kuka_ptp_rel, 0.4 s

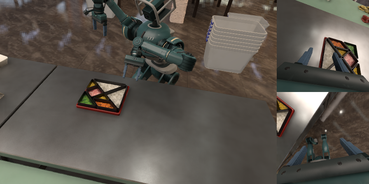R joints 151 36 -118 97 -43 99 -128, 378 -175 255, 0 0 -100, 0 -100 0, 110. L joints 118 50 -97 126 -111 105 108, 458 254 155, 60 40 -69, 62 -78 8, 66. Torso joints 256. Base. Camera 1071 940 837, -54 -54 -65, -75 66 7

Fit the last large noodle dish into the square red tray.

END
